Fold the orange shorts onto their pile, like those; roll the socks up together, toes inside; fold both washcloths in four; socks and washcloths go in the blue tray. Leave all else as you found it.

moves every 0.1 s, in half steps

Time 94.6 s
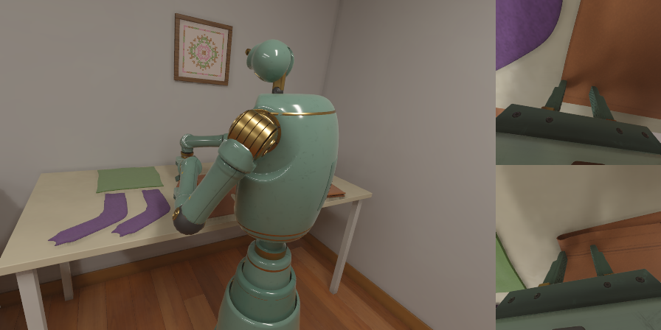C518 R429638585498600505588500548043e500568571 L453639483501600501588499547039e466597413

L499506498498500501500
hold
R502506499498500501495 L499506498498500501495
hold
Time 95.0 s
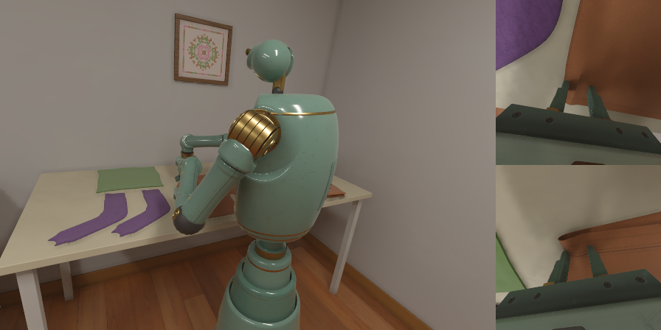C518 R429638585497600505588500548034e500569571 L453639483501600501588499547034e466597413

hold
R499506498500500500495 L499506498498500501494
hold
R500506500500500500494 L499506498500500500495
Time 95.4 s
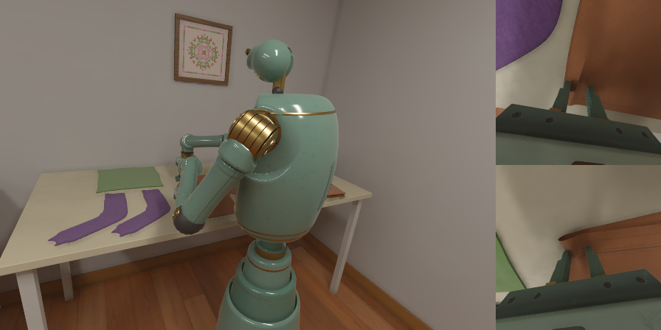C518 R429638585497600505588500548029e500569571 L453639483500600500588499547029e466597413

hold
hold
R500506500500502500495 L499506498498500501494
hold
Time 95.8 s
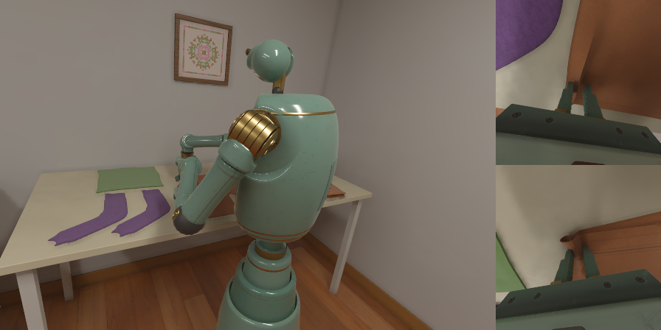C518 R429638585498600505588500548019e500569571 L453639483501600501588499547019e466597413

hold
hold
R500506500500500500495 L499506498498500501495
hold
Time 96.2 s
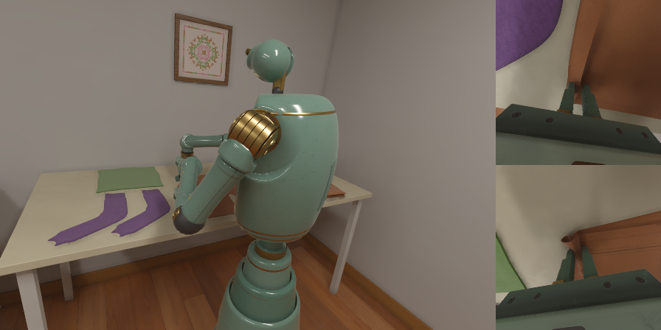C518 R429637585498600505588500548015e500569571 L453639483500600500588500547015e466597413

hold
hold
R500506500500500500495 L499508498500500500495
hold
L501506497
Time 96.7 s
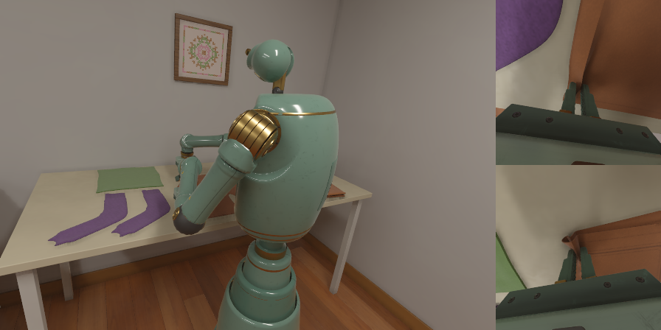C518 R429637585498600505588500548010e500569571 L453639483500600501588499547011e466597413

hold
R500506500500500500496 L499508498498500501496
hold
hold
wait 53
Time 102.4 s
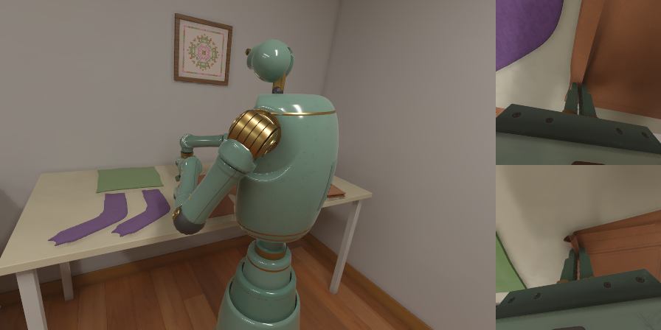C518 R428637585498600505588500548006e500568571 L453639483500600500588500547005e466597413

R503496501496500502500 L504484500498500501500
R503486501495500504500 L506462504497500504500
R504478503496500506490 L507448505498500505495e472480511
R504472500496500506500 L509444505496500506500e451466509
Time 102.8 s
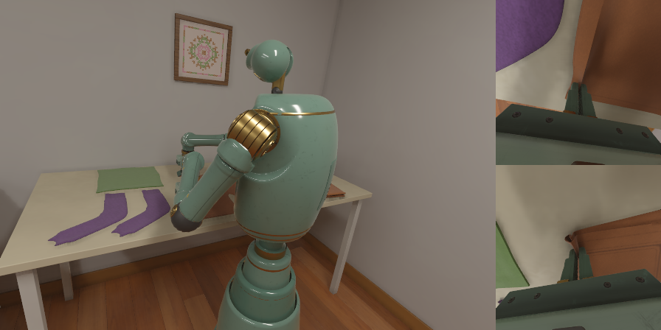C518 R429635585495600503588503548005e503568573 L454632484497600499588503547002e463595415

R504472500496500506500 L508446503495500504500e436452511
R503476501496498506500 L507446505495500504500e433444513
R503478501496498506500 L513446509497500504500e435436521
R507478501496500506500 L521450512497500504500e442432526
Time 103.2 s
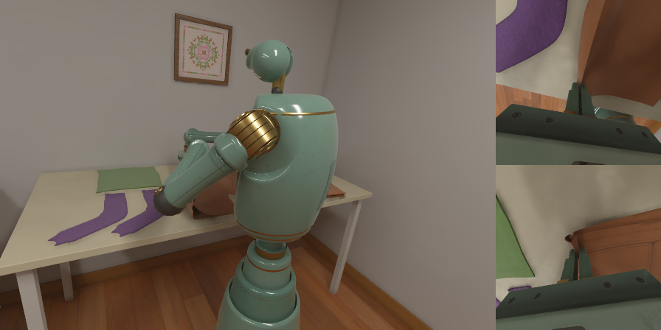C518 R430630586491600500587508548005e507567577 L456620485493600497588508547002e450584418

R508478503496500506500 L524450513495500504500e448428535
R508480503496500506500 L524450513495500504500e452424539
R507482501496500506500 L525452514497500504500e459422540
R508480503496500506500 L525452514495500504500e467420543
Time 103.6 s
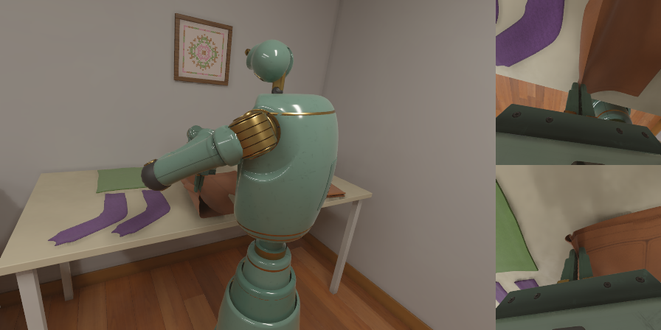C518 R431625586486599498587513548005e511566580 L461610488489599494587513547002e439568425

R508478503496500506500 L525450514496500506500
R505480502496500506500 L523452511496500506500
R503488501 L514470506
hold
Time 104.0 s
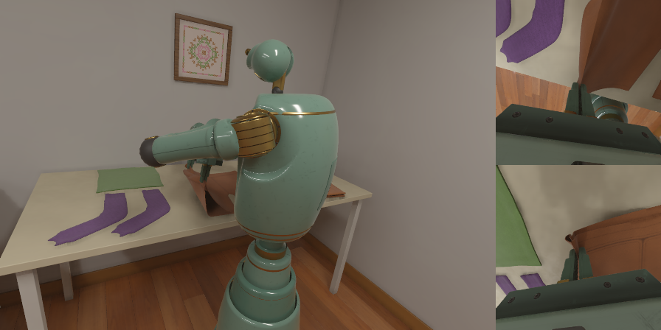C518 R432622587482598496586517547005e514565582 L465601490485598492587517547002e436554434

hold
hold
hold
hold
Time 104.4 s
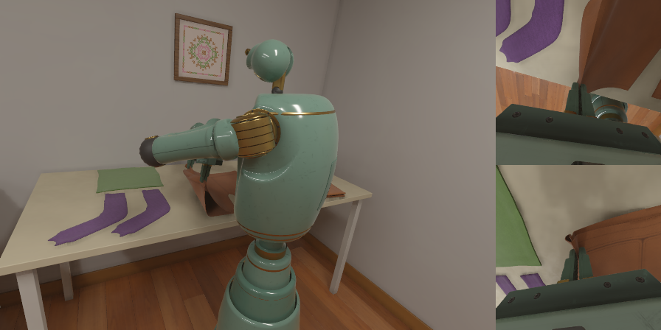C518 R432622587482598496586517547005e514565582 L465601490485599491587517547002e436555434

hold
hold
B498498500
B495494500
